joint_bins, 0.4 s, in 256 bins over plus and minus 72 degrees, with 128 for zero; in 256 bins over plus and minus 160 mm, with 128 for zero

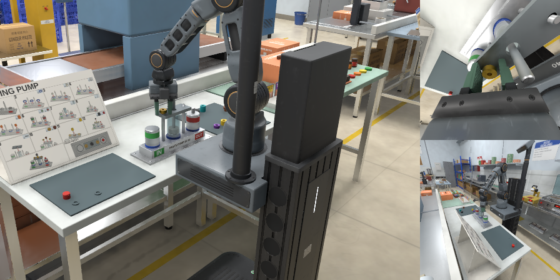R joints -11 7 132 0 41 48, 377 63 156, 0 0 -100, -60 -80 0, 34. Torso joints 510. Base. Camera -703 1057 730, 59 -69 -43, -75 -66 4

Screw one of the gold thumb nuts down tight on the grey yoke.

128 128 128 128 128 128 42 128 128 128 128
